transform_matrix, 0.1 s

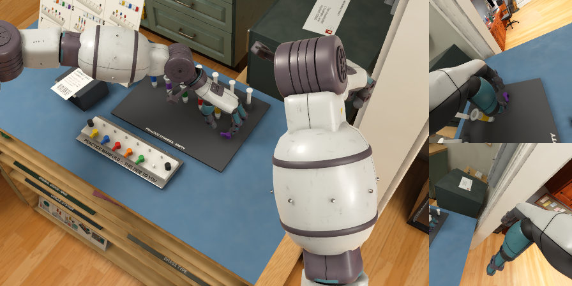R 791 -154 493, 0 0 -100, 100 0 0, 119, tips 21 -14 152, 30 130 154, 6 130 155. L 843 203 62, 2 -3 -100, -63 78 -4, 39, tips 21 -29 153, 34 -88 154, 9 -88 154. Base. Camera 285 -440 1189, 36 44 -82, 76 -65 -2
right matrix: 0.000 1.000 0.003 0.791 1.000 0.000 -0.003 -0.154 -0.003 0.003 -1.000 0.493; gripper: 0.119; thumb: 0.021 -0.014 0.152; index: 0.030 0.130 0.154; middle: 0.006 0.130 0.155
left matrix: -0.776 -0.630 0.018 0.843 -0.631 0.775 -0.032 0.203 0.006 -0.037 -0.999 0.062; gripper: 0.039; thumb: 0.021 -0.029 0.153; index: 0.034 -0.088 0.154; middle: 0.009 -0.088 0.154
base: 0.000 0.000 0.000

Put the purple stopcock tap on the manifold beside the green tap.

right matrix: 0.000 1.000 0.003 0.792 1.000 0.000 -0.002 -0.155 -0.002 0.003 -1.000 0.492
left matrix: -0.775 -0.632 0.020 0.842 -0.632 0.774 -0.032 0.202 0.005 -0.037 -0.999 0.059; index: 0.034 -0.087 0.155; middle: 0.009 -0.088 0.155
